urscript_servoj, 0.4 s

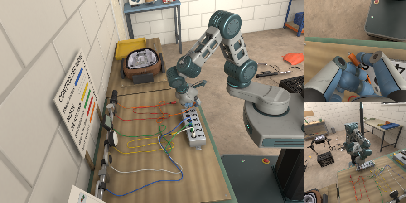R joints 33 -67 19 117 29 69 -48, 424 -34 76, -28 -40 -87, 47 74 -49, 0, tips 0 18 133, 16 0 160, 0 -20 97, -13 0 158. Torso joints 541. Base. Camera 439 866 790, 17 -78 -60, -98 -12 -12
servoj([0.5771, -1.1738, 0.3275, 2.0464, 0.4990, 1.2092, -0.8295])
rq_move(255)
set_thumb([0.000, 0.018, 0.133])
set_index([0.016, 0.000, 0.160])
set_middle([0.000, -0.020, 0.097])
set_ring([-0.013, 0.000, 0.158])
set_torso([0.541])
set_base([0.000, 0.000, 0.0000])

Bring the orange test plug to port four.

servoj([0.7638, -1.1147, 0.1019, 2.0833, 0.0425, 1.1548, -0.8533])
set_thumb([0.000, 0.025, 0.126])
set_index([0.001, 0.000, 0.153])
set_middle([0.000, -0.023, 0.098])
set_ring([0.001, 0.000, 0.150])
set_base([0.000, 0.000, -0.0001])
